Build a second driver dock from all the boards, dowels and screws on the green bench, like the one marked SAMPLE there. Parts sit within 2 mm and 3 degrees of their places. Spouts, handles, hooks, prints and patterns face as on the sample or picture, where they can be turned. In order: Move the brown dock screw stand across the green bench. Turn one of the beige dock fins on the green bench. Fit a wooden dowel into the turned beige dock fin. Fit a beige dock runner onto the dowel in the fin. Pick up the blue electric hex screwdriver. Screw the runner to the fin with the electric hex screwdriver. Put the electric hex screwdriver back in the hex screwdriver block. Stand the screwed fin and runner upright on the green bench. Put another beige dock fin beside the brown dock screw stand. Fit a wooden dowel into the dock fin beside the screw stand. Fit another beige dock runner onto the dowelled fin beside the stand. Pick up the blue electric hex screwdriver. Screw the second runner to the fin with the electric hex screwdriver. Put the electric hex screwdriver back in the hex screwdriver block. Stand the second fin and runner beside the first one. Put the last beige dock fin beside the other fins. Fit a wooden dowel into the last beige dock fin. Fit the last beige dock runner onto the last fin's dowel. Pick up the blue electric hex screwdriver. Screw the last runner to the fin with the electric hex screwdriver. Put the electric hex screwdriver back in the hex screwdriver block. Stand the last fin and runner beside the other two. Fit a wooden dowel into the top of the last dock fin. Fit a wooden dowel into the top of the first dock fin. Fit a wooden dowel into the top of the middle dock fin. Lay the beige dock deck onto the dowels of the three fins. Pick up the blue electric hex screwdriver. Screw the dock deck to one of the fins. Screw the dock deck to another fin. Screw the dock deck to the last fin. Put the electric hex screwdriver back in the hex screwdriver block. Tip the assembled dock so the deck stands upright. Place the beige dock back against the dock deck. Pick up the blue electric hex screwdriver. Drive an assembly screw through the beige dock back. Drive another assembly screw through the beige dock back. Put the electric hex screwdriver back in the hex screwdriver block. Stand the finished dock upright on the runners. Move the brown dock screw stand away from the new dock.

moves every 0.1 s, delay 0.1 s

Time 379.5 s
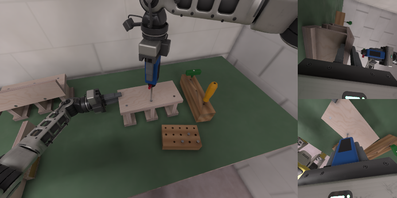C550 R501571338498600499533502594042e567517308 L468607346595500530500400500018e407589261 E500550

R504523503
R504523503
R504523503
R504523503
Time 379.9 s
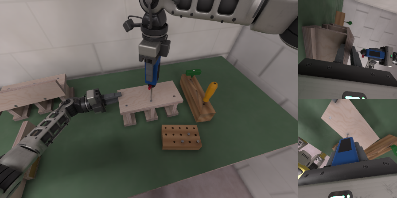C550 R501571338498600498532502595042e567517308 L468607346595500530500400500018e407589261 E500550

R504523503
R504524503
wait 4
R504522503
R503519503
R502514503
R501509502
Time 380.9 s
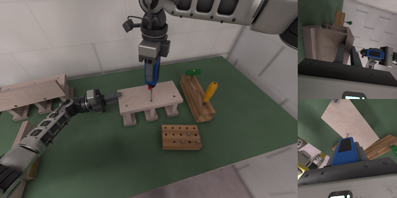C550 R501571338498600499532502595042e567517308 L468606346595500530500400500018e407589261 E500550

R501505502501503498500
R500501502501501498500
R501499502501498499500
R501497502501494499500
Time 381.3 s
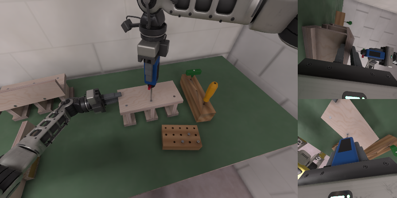C550 R500571338499600498531502595042e566516307 L468606346595500530500400500018e407589260 E500550

R501494501502493499500
R502492501502493499500
R507488497501494499500
R513485490500494499500
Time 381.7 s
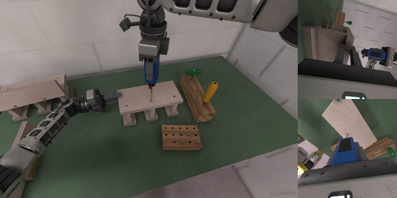C550 R501569338500600500522500598042e567515307 L468606346595500530500400500018e407589260 E500550

R525489480500493500500
R536496472500491500500
R543503467500490500500
R544507465499490500500
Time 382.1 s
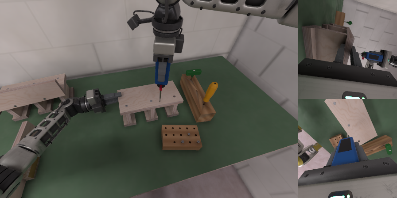C550 R513566329500600500511500599042e583514302 L468606346596500530500400500018e407589260 E500550

R544511465499490500500
R543514466499489499500
R540521469499489499500
R534527474499490500500e533513473
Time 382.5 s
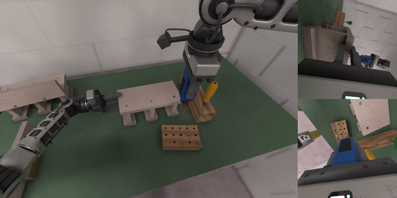C550 R531571314500600500495500600042e602519291 L468606346596500530500400499018e407589260 E500550

R523528482499493500500e523511480
R512523489500495500500
R505514496
R501507499
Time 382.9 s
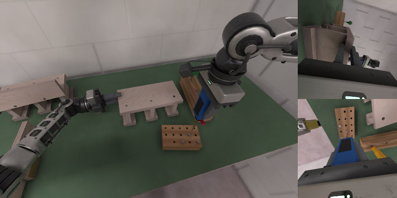C550 R540581307500600500485500599042e609523285 L468606346596500530500400500018e407589260 E500550

hold
hold
hold
R497500500
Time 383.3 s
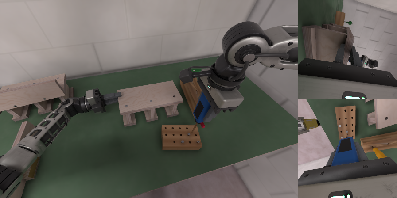C550 R540583307500600500486500599042e609523285 L468606346596500530500400500018e407589260 E500550

R494502499
R494504499
R495505499
R497506499
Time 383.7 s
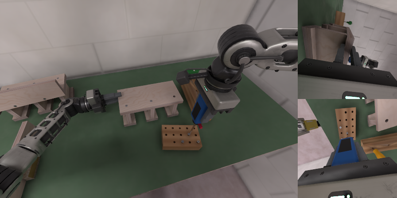C550 R538584307500600500486500599042e607524287 L468606346596500530500400500018e407589260 E500550

R499507500
R500506500
R500506500
R500505500
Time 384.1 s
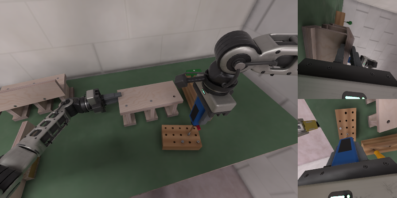C550 R538586307500600500486500599042e607525287 L468606346596500530500400500018e407589260 E500550

hold
hold
R501505500499500499500
hold
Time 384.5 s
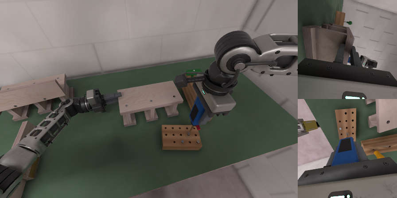C550 R538586307500600500485500599042e607525287 L468606346596500530500400500018e407589260 E500550

hold
R501502500
R500498500
R500487500
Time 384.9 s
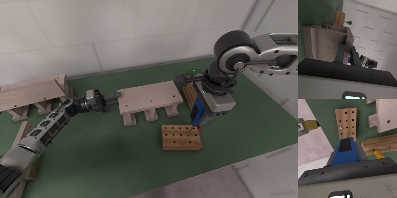C550 R538586306500600500485500599042e607525287 L468606346596500530500400500018e407589260 E500550

R500473500
R500465500
R500463501
R499468503500502500500
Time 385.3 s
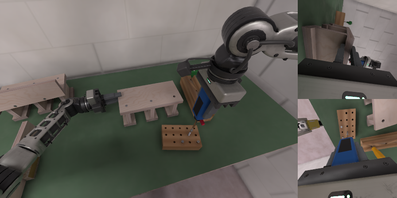C550 R538573306500600500485500599042e607519286 L468606346596500530500400500018e407589260 E500550

R498475507500505500500
R495475517500510500500e490485506
R492470529500515500500e485482510
R489470540500518500500e478484515
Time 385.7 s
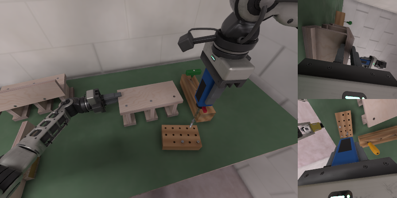C550 R536562313500600499499501600042e603514289 L468607346596500530500400500018e407589260 E500550

R486476548500519500500e473488519
R485484552501519500500e468491521
R485490553501519500500e467493520
R488496544501515500500e472497516
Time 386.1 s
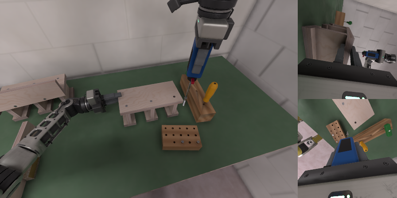C550 R530554334500600499527501596042e591510297 L468607346596500530500400500018e407589260 E500550

R492501531501510500500e480500511
R496504517501506500500e489501506
R499504507
hold
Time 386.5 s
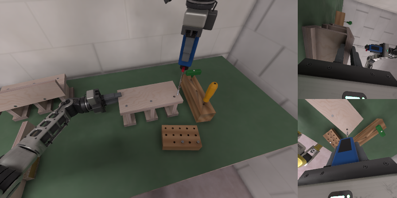C550 R528556343500600500537500593042e585510300 L468607346596500530500400500018e407589260 E500550

R500501500
hold
hold
R497501501
R494503502
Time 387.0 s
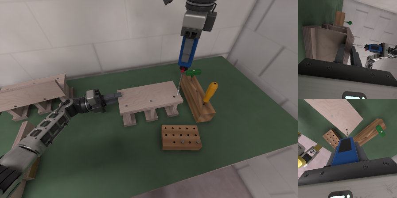C550 R528556343500600500537500593042e585510300 L468607346596500530500400500018e407589260 E500550

R493504502
R494505502
R497506501
R499506501
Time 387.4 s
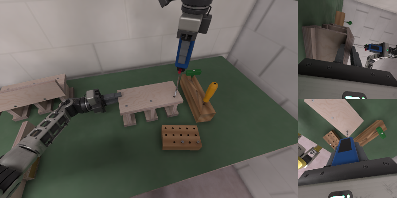C550 R526558344500600500537500593042e583511301 L468607346596500530500400500018e407589260 E500550

R500506500
R500507500
R499508500
R499508501
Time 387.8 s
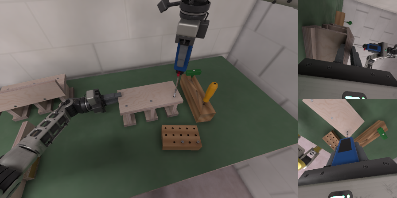C550 R526562344500600500537500593042e584513301 L468607346596500530500400500018e407589260 E500550

R500508501
R500508500
R500507500
R500509500
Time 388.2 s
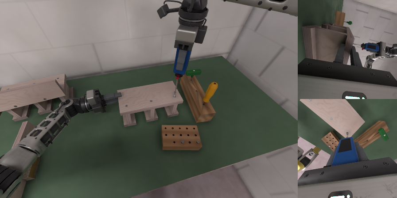C550 R525564344500600500537500593042e584514302 L468607346596500530500400500018e407589260 E500550

hold
hold
hold
hold
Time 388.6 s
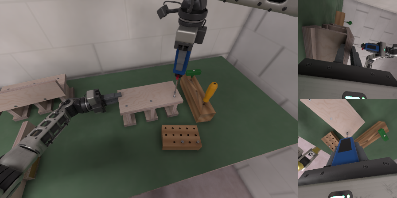C550 R525564344500600500536500593042e584514302 L468607346596500530500400500018e407589261 E500550

hold
R500508501
R503513501
R505518502
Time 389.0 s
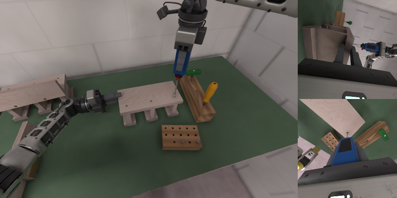C550 R526565344500600500536500593042e584514302 L468607346596500530500400500018e407589261 E500550

R505522502
R504525502
hold
hold
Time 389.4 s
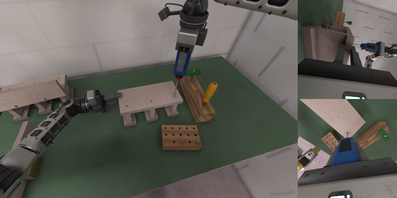C550 R526566344499600500535500594042e585515302 L468607346595500530500400500018e407589261 E500550

hold
hold
R503523502
hold
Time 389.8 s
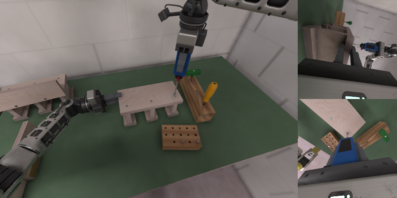C550 R526566344499600500535500594042e585515302 L468607346595500530500400500018e407589261 E500550

hold
R503522502
R504523502
hold
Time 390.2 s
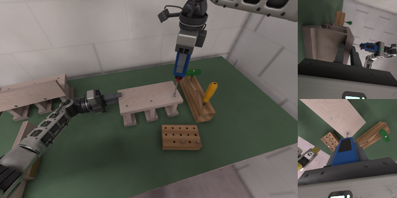C550 R526567344499600500535500594042e585516302 L468607346595500530500400500018e407589261 E500550

R504523502
hold
R503523502
hold
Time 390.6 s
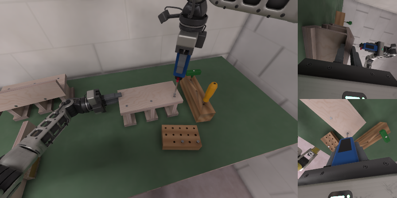C550 R526567344499600500534500594042e585516302 L468607346595500530500400500018e407589261 E500550

R503523502
hold
R504523502
hold
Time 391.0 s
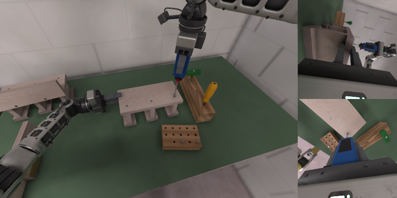C550 R526568344499600500534500594042e585516302 L468607346595500530500400500018e407589261 E500550

hold
R503523502
hold
hold
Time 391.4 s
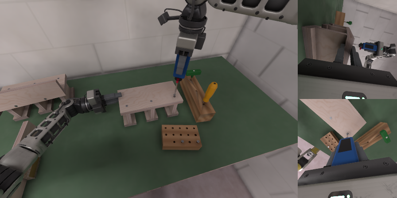C550 R526569344499600500534500594042e585517302 L468607346595500530500400500018e407589261 E500550

R503522502
R504523502
hold
hold
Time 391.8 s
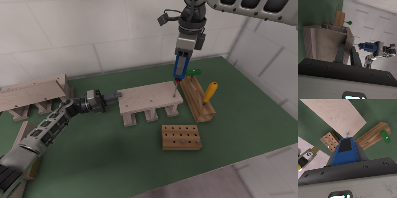C550 R526569344499600500533500594042e585517302 L468607346595500530500400500018e407589261 E500550

R503523502
hold
R503523502
R504523503
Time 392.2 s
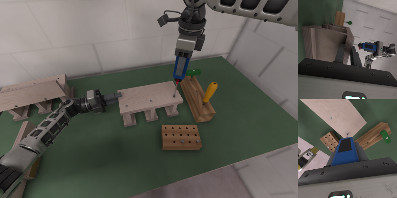C550 R526570344499600500533500594042e585517302 L468607346595500530500400499018e407589261 E500550

R504523503
R504523502
R504523502
R504523502
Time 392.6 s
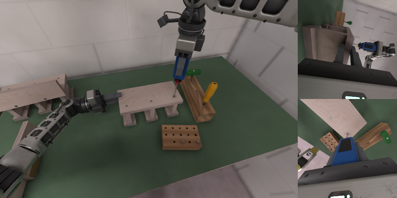C550 R526570344499600500533501594042e585517302 L468607346595500530500400499018e407589261 E500550

R504524503
hold
hold
R504524502
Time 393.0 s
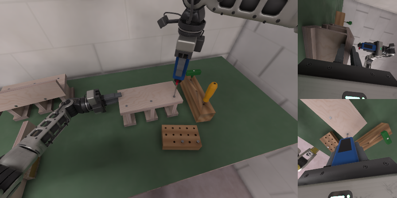C550 R526571344499600499533501594042e585518303 L468607346595500530500400499018e407589261 E500550

hold
hold
R504524503
hold
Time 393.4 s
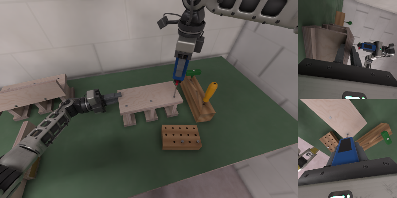C550 R526571344499600500532501595042e585518303 L468607346595500530500400500018e407589261 E500550

hold
R504524503
hold
R504524503
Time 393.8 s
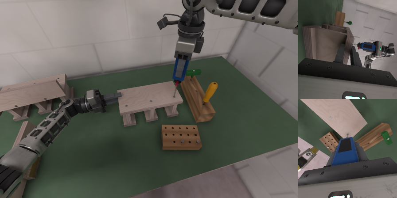C550 R526572344499600499532501595042e585518303 L468607346595500530500400500018e407589261 E500550

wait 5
R504523502
R503520502
R502516502
R501510502
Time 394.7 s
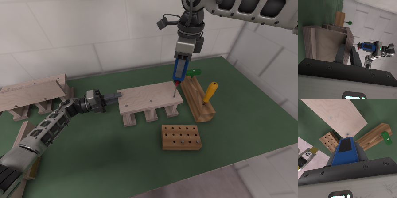C550 R526571344499600500532501595042e585518303 L468607346595500530500400500018e407589261 E500550

R501506502500504499500
R500502501500501499500
R500500501500498499500
R500498501501495500500
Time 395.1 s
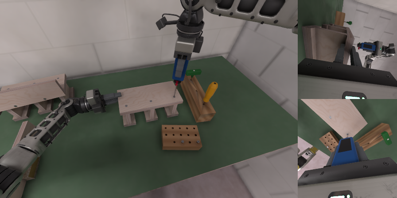C550 R525571343500600499531501595042e584517302 L468607346595500530500400500018e407589260 E500550

R501496501501493500500
R501492501501494500500
R502488502500498499500
R505486503500502499500
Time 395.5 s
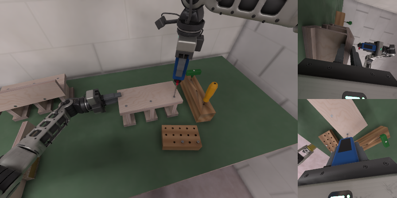C550 R526569344500600500523500597042e584516302 L468607346595500530500400500018e407589260 E500550

R510488505500508500500
R516493507500514500500
R520498508500518500500
R520501509500519500500
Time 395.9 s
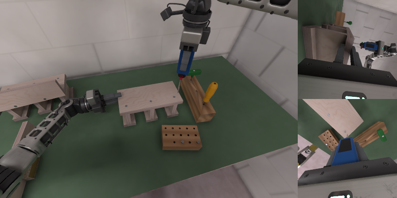C550 R531565346500600499537500593042e587515300 L468607346595500530500400500018e407589260 E500550

R521502510500520500500
R521502509500520500500
R521503509500520500500
R521503509500520500500
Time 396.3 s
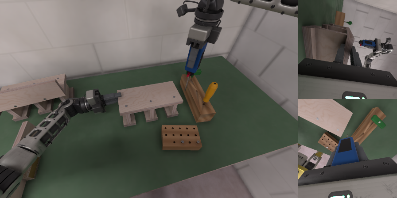C550 R540566350500600500562500578042e591516298 L468607346595500530500400500018e407589260 E500550

R521504509500519500500
R520504509500519500500
R520506509500520500500
R519507509500520500500
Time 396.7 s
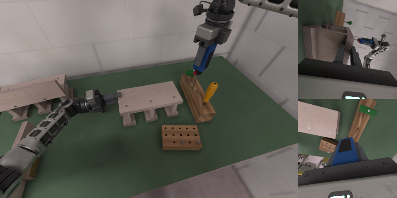C550 R549568353500600499582501557042e594517297 L468607346595500530500400500018e407589260 E500550

R519508509500519500500
R517510508500519500500
R515513506500519499500
R512514505500518499500
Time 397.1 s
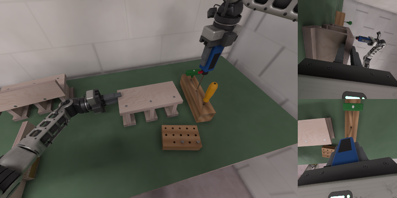C550 R556572357500600499595501531042e595520296 L468607346595500530500400500018e407589260 E500550

R507511504500513500500
R504507502500508500500
R502503501500504500500
hold
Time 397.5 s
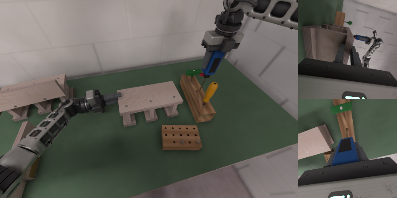C550 R560577358500600499599500514042e596521296 L468607346595500530500400500018e407589260 E500550

hold
hold
R499502504
R498504508
R497508511
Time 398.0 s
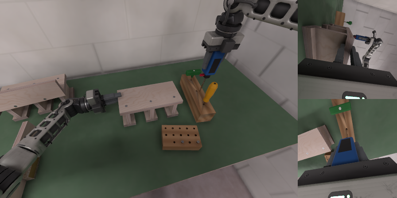C550 R559578359500600499599500514042e595522297 L468607346595500530500400500018e407589260 E500550

R498510512501500500500
R499511509
R500510505
R499507502
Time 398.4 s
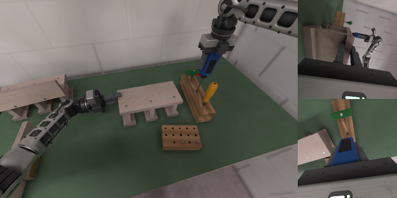C550 R559582363500600500599500514042e592524299 L468607346595500530500400500018e407589260 E500550

R499504501
R500502500
hold
hold
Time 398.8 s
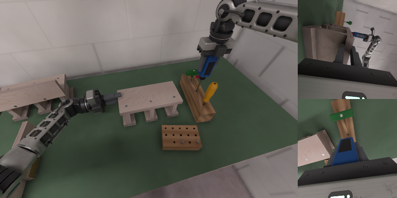C550 R559584363500600500599500514042e592525299 L468607346595500530500400500018e407589260 E500550

hold
R499504500
R499510500
R500519500
R500525501e498508501
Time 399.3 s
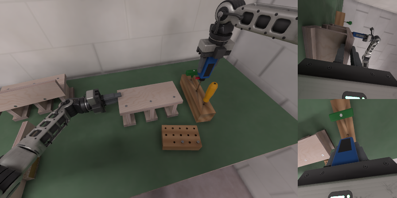C550 R559587363500600500599500514042e592527299 L468607346595500530500400500018e407589260 E500550

R500525501
R499519501
R500511500
R500506500
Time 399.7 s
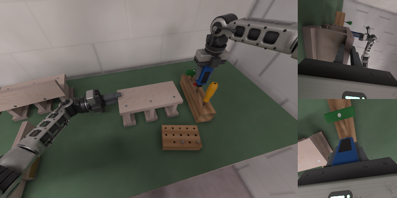C550 R559597363500600500599500514042e591530300 L468607346595500530500400500018e407589260 E500550

hold
hold
hold
L500501499503500501500
L500498499507500502500
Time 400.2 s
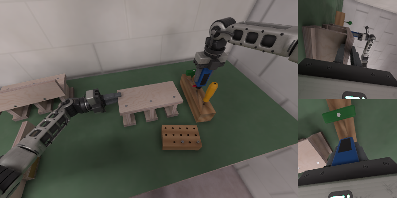C550 R559598363500600500599500514042e591530300 L468607346595500530500400499018e407589260 E500550

L501492499513500503500
L500486499520500505500
L500485500523499506500
L499486499523498505500
